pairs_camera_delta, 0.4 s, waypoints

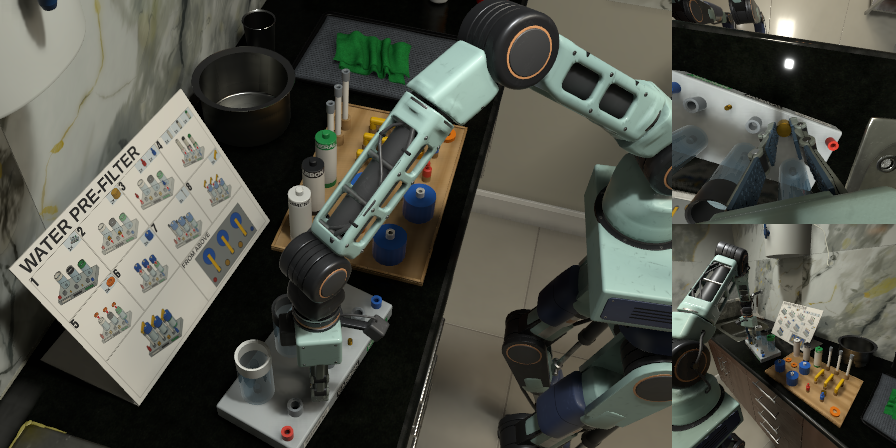R -26 236 1151, 0 65 76, 9 75 -65, 22. Base. Camera 1082, 0 -66 -75

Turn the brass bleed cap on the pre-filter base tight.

rotation rx=-0.1 ry=+32.2 rz=+37.0 grip=-22 | base forward=+0 left=+1 turn_left=+0.0
